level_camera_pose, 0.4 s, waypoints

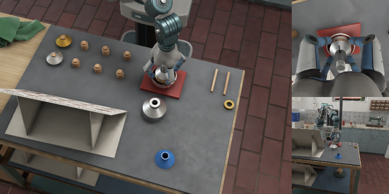R 74 1152 773, 0 100 0, 32 0 -95, 76, tips 0 -47 157, 47 0 157, 0 48 157, -48 0 157. Base. Camera 1238, 0 87 50, 100 0 0
R519788443500600500532500405076t500500500i500500500m500500500r500500500 B500500500

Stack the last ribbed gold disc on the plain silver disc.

R517770444500600500532500405076m500501500
